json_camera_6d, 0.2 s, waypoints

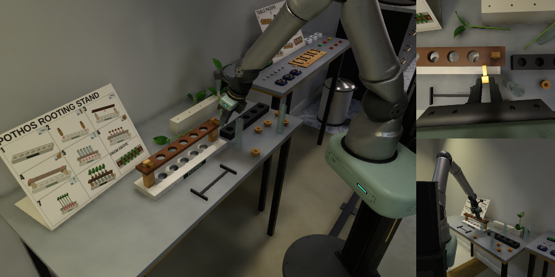R 56 -62 1139, -29 67 69, 56 -46 68, 15. Camera 1523, 0 -82 -57
{"arm": {"position": [0.056, -0.062, 1.139], "rotation": [-0.774, -0.584, 0.244, 0.564, -0.461, 0.685], "gripper": 0.015}}

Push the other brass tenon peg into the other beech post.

{"arm": {"position": [0.066, -0.056, 1.163], "rotation": [-0.735, -0.614, 0.288, 0.623, -0.442, 0.646], "gripper": 0.000}}
